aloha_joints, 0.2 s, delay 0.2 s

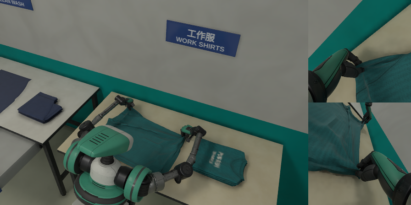R joints 85 37 -49 51 100 -73 -72, 712 -252 834, 21 11 -97, 31 93 17, 0, tips 14 37 125, 22 52 126, 2 50 127, -13 48 122, -28 49 109. L joints 89 29 -53 54 46 -60 20, 795 259 844, 12 1 -99, -99 -1 -12, 0, tips 17 -39 125, 22 -54 127, 7 -51 126, -13 -47 122, -28 -49 109. Torso joints 133. Base. Camera -635 -620 2336, 69 32 -65, 44 -90 2
[1.545, 0.499, -0.933, 0.937, 0.806, -1.053, 0.347, 0.00, 0.017, -0.039, 0.125, 0.022, -0.054, 0.127, 0.007, -0.051, 0.126, -0.013, -0.047, 0.122, -0.028, -0.049, 0.109, 1.491, 0.651, -0.862, 0.891, 1.740, -1.277, -1.248, 0.00, 0.014, 0.037, 0.125, 0.022, 0.052, 0.126, 0.002, 0.050, 0.127, -0.013, 0.048, 0.122, -0.028, 0.049, 0.109, 0.133, 0.000, 0.000, 0.000]

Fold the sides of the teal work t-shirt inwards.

[1.499, 0.623, -0.908, 1.197, 0.774, -1.118, 0.454, 0.00, 0.022, -0.083, 0.099, 0.019, -0.027, 0.113, 0.005, -0.038, 0.119, -0.013, -0.047, 0.122, -0.028, -0.049, 0.109, 1.454, 0.752, -0.846, 1.099, 1.719, -1.245, -1.184, 0.00, 0.021, 0.080, 0.099, 0.018, 0.027, 0.113, 0.006, 0.035, 0.118, -0.013, 0.047, 0.122, -0.028, 0.049, 0.109, 0.133, 0.000, 0.000, 0.000]
